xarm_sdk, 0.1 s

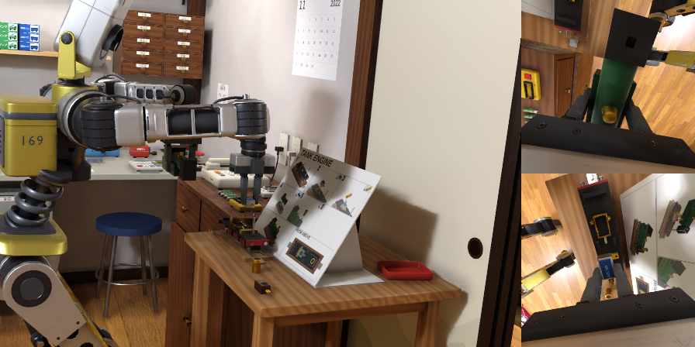R 489 -55 144, -1 0 -100, 100 -10 -1, 23. L 391 202 182, 0 0 -100, -100 10 0, 56. Base. Camera -321 -1549 537, 48 86 -19, 88 -48 7
right.set_servo_cartesian([489.3, -54.5, 143.8, -179.7, 0.3, 84.5])
right.set_gripper_position(177)
left.set_servo_cartesian([390.6, 201.8, 182.4, 179.9, 0.0, -95.7])
left.set_gripper_position(431)
base.move(0.0, 0.0, 0.0)

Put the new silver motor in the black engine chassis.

right.set_servo_cartesian([495.0, -9.5, 120.6, -180.0, -0.1, 84.5])
right.set_gripper_position(2)
left.set_servo_cartesian([390.4, 201.7, 183.0, 179.9, -0.1, -95.6])
left.set_gripper_position(349)
base.move(0.1, -0.1, 0.0)
